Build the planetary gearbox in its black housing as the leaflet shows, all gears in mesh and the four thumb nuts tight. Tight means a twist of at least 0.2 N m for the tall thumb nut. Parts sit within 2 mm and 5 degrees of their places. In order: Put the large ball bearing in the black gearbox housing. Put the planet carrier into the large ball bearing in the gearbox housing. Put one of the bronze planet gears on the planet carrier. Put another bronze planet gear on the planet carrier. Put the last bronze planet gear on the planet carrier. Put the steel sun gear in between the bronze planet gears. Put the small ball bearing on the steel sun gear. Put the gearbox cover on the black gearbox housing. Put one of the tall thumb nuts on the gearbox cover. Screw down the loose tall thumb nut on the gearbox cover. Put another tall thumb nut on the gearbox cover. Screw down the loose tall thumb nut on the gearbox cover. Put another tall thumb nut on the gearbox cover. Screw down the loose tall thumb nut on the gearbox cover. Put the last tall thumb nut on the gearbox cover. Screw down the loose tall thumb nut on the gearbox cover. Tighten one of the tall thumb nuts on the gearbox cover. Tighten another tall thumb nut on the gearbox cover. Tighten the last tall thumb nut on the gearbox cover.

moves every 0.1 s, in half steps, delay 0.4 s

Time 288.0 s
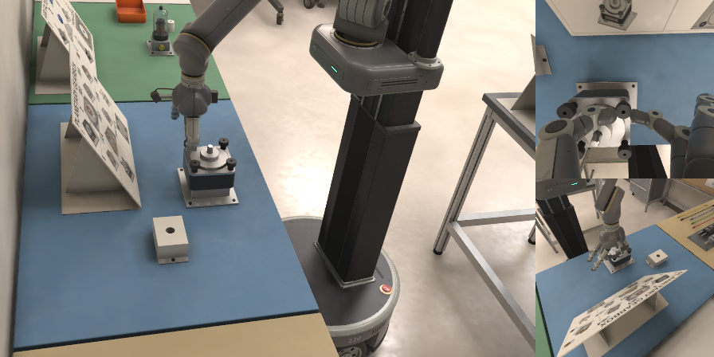C536 R473729595500600500486500599018t500476658i530618663m500518660r470618663e536584585

R500500500500530500500t500510495i500495503m500485492r500496502
R500500500500530500500i500495503m500484492r500499501
R500500500500528500500t500511494i500494504m500483491r500499500
R500500500500528500500t500512494i500496503r500497501
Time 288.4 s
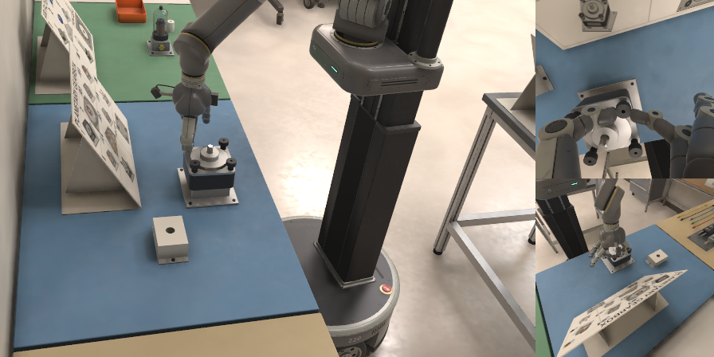C536 R473729595500600500508500600019t500476658i530613666m500518660r470612667e537585583

R500500500500530500500i500497502m500482491r500499500
R500500500502528500500t500513493i500497502m500481490r500496502
R500502500502518500500i500497501m500480489r500496503
hold
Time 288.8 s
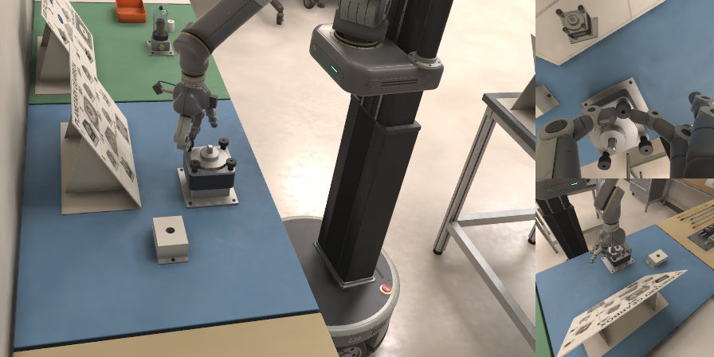C536 R473729595500600500530500595018t500476658i530608669m500518660r470611668e539587580

Rt500514492i500497501m500479488r500495503
hold
R500502500500502500500t500511494m500483491r500499500
R500502500500504500500t500504498i500501500m500494497r500502499
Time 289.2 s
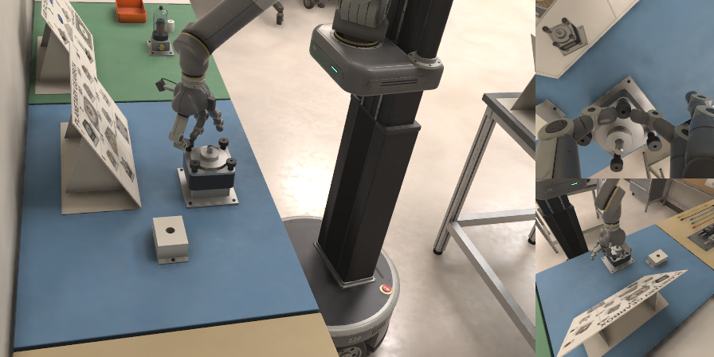C536 R473729595500600501547499588018t500476659i530604672m500518661r470605671e541589578

R500502500500508500500t500499500m500501500
R500502500500508500500t500498500m500502500
R500502502500498500500t500496500m500504500
R500500502500456500500t500495500m500505500
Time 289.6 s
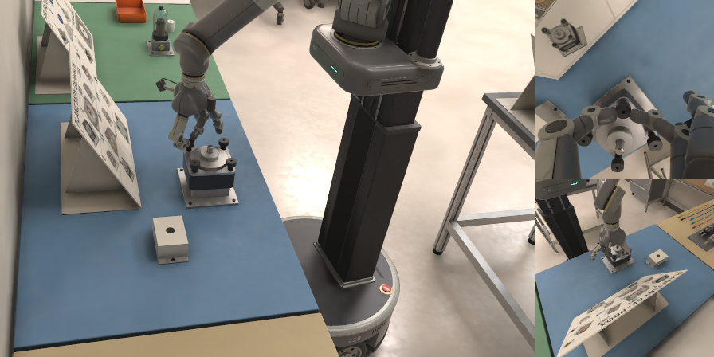C536 R473729595500600500548500588018t500476659i530602672m500518661r470602673e541589578

R500500502500412500500t500495500i500510494m500507500r500510494
R498500502500396500500t500498500i500515490m500505500r500515490
R498498500500400500500i500516489r500514490
R500498498498402500500t500501500i500512491
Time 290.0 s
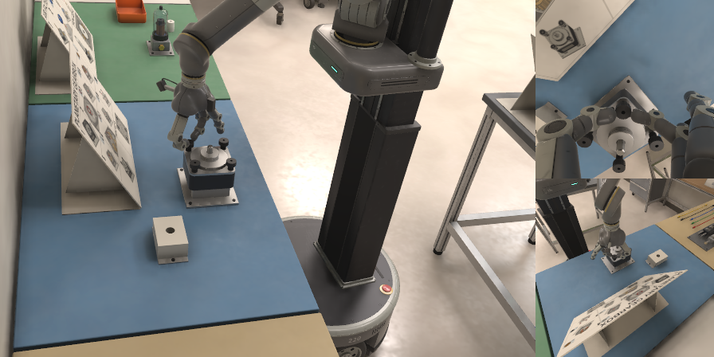C536 R474729595500600501538499592024t500473658i530603672m500521661r470604672e540588579

R500500500498408500500i500508494r500507494e478480535
R498500502500444500500m500500499r500505495
Ri500502498r500504496
Ri500502498
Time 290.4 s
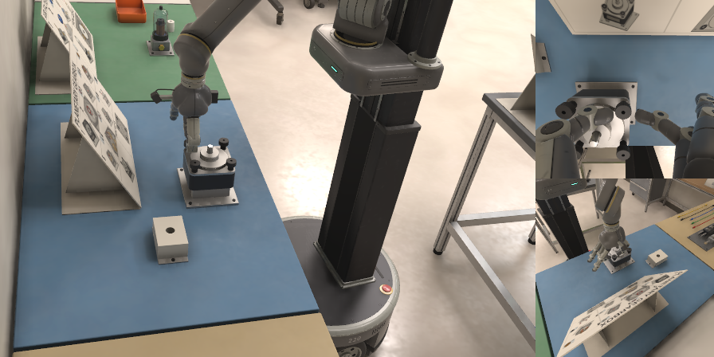C536 R473729595500600500471499596031t500471658i530618663m500526661r470618663e535583586

R502498500500500500500
Ri500503497
R500500500t500504499i500502498m500496500
R500502500500504498500t500505499m500495500
